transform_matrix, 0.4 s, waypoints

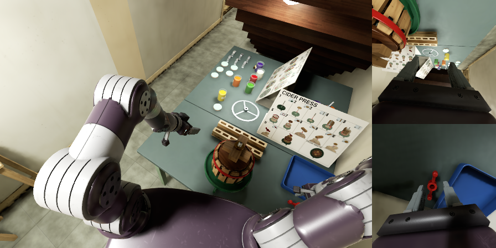R 285 -479 83, 0 2 -100, 98 18 0, 46. L 466 78 295, 52 -42 -74, 62 79 -1, 74. Base. Camera 13 11 969, 56 11 -82, 19 -98 0
right matrix: -0.182 0.983 -0.004 0.285 0.983 0.182 0.020 -0.479 0.021 0.000 -1.000 0.083; gripper: 0.046
left matrix: -0.588 0.616 0.524 0.466 0.449 0.787 -0.422 0.078 -0.673 -0.013 -0.740 0.295; gripper: 0.074
base: 0.000 0.000 0.000

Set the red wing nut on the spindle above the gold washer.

right matrix: -0.156 0.988 -0.001 0.279 0.988 0.156 0.004 -0.498 0.004 -0.001 -1.000 0.065
left matrix: -0.588 0.616 0.524 0.466 0.449 0.788 -0.422 0.078 -0.673 -0.013 -0.740 0.295
